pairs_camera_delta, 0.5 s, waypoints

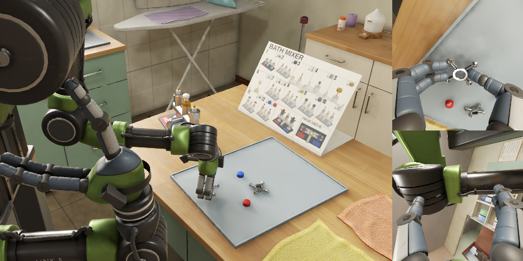R -192 0 496, -72 -56 -41, -69 64 33, 126, tips 0 -75 146, 12 74 147, -12 74 147. L 38 182 1196, 0 85 53, 28 -51 81, 30, tips 0 24 129, 12 -23 130, -12 -23 131. Base. Camera 1666, 0 -85 -53

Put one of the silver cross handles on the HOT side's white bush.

R: position x=+0 y=+0 z=+1 index index_x=+0 index_y=+0 index_z=+0 middle middle_x=+0 middle_y=+0 middle_z=+0 | L: position x=-10 y=-83 z=+19 rotation rx=-0.1 ry=-9.0 rz=-5.2 grip=-15 thumb thumb_x=+0 thumb_y=-5 thumb_z=-2 index index_x=+0 index_y=+4 index_z=-1 middle middle_x=+0 middle_y=+4 middle_z=-1 | base forward=+0 left=+0 turn_left=+0.0
